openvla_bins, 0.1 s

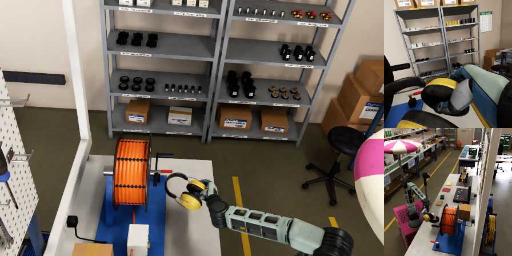R 30 262 1542, -68 4 73, 52 -68 52, 45, tips 12 7 105, 18 64 106, 3 65 105, -10 66 102, -23 60 92. Camera 1377, 10 -77 -63

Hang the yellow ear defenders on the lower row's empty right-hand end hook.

129 122 110 139 123 134 97 128 128 128 128 128 128 128 128 128 128 128 128 128 128 128
